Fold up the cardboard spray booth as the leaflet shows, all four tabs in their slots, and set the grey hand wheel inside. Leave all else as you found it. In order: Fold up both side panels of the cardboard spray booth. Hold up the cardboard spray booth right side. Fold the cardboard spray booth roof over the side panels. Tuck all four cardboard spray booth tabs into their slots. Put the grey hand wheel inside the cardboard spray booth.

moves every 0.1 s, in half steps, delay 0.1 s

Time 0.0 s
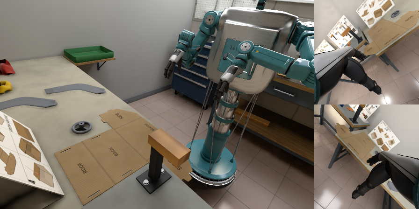C531 R533596496500600500435500424096t515488623i521606624m504606625e563595568 L585594438500600500565500576096t515512623i521394624m504394625e657550409

hold
B503498500
B510494501
B519488502
B529482503
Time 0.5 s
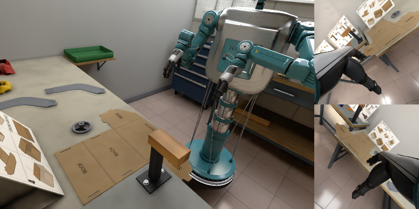C531 R531596496500600500435500424096t515488623i521606624m504606625e561595567 L584594437500600500565500576096t515512623i521394624m504394625e655550409

B538477504
B545473505
B550470505
B554467505
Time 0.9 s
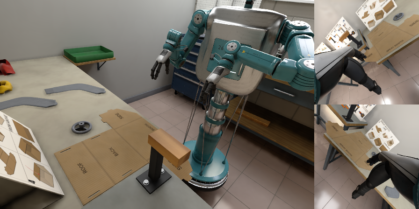C531 R514596489500600500436500423096t515488623i521606624m504606625e544595560 L567594431500600500564500577096t515512623i521394624m504394625e640550403

B556466506
B557466506
B555467506
B551469505
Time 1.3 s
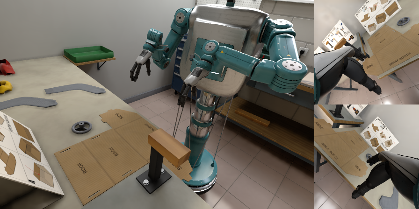C531 R484597476500600500438500422096t515488623i521606624m504606625e516595549 L539594419500600500562500578096t515512623i521394624m504394625e615550394

B546472505
B540476504
B532480503
B523486502
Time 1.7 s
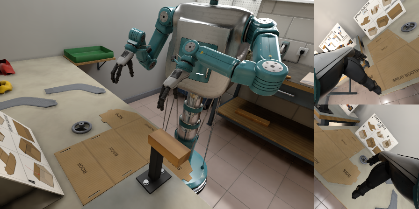C531 R463597466500600500439500421096t515488623i521606624m504606625e493595540 L518594410500600500561500579096t515512623i521394624m504394625e594550386

B514492501
hold
hold
hold
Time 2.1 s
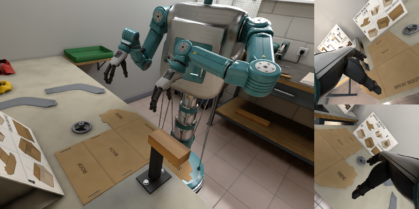C531 R458597464500600500439500421096t515488623i521606624m504606625e485595537 L513594408500600500561500579096t515512623i521394624m504394625e587550383

hold
hold
hold
hold
